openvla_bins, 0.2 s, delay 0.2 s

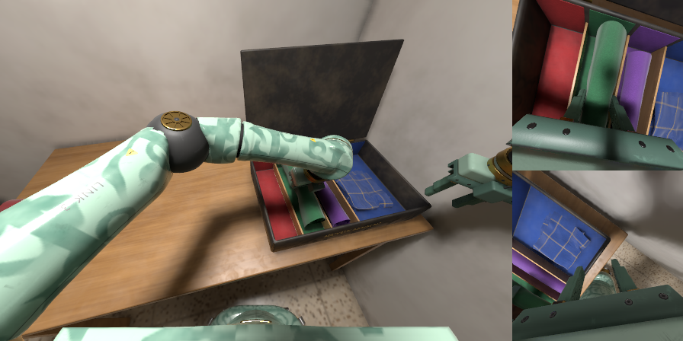R 461 64 417, 0 50 86, 86 43 -26, 49. L 146 42 550, -4 33 94, 98 -19 11, 41. Base. Head 0 50. Camera 529, 0 -64 -77

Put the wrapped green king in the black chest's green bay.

128 128 128 128 128 128 115 128 132 134 128 128 128 90 128 128 128 128 128
